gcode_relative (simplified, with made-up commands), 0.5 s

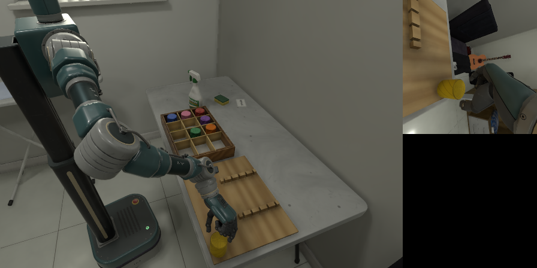R 281 -613 113, -38 -25 -89, 52 -85 1, 39, tips 15 10 124, 15 84 126, 6 44 74, -9 40 66, -21 39 59. Base. Camera 47 -879 815, 41 66 -63, 85 -53 0

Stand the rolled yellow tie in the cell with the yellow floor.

G91 G1 X0.1 Y-0.3 Z-8.5 A-0.6 B0.2 C-0.5 S44.8
M100 (thumb) -0.1 -5.3 0.0
M100 (index) 0.0 5.4 0.0
